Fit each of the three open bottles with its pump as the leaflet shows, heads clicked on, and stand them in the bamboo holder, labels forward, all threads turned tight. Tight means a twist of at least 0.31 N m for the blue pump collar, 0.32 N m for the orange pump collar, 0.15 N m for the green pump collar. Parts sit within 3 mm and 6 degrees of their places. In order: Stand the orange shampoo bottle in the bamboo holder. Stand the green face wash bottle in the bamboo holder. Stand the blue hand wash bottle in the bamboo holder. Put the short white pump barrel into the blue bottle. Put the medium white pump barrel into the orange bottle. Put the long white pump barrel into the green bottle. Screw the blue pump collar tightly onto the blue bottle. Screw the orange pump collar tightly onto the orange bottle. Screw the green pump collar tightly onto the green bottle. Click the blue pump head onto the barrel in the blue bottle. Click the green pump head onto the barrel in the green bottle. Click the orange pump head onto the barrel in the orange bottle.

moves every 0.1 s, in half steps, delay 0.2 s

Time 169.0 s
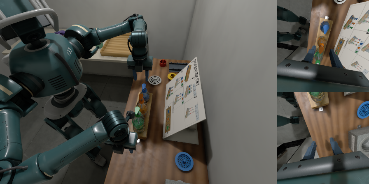C549 R480644297500600499598500480046e413598265 L499624378501600500598499481046e496585450

hold
hold
hold
hold
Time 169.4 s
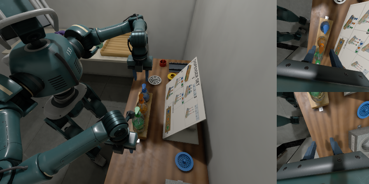C549 R480644297500600499598500480046e413598265 L499624378501600500598499481046e496585450

hold
hold
hold
hold
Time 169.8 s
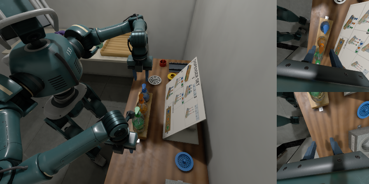C549 R480644297500600499598500480046e413598265 L499624378501600500598499481046e496585450

hold
hold
hold
hold
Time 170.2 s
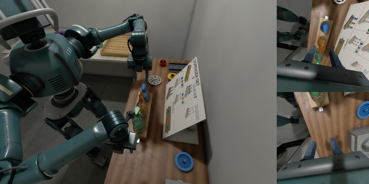C549 R480644297500600499598500480046e413598265 L499624378501600500598499481046e496585450

done
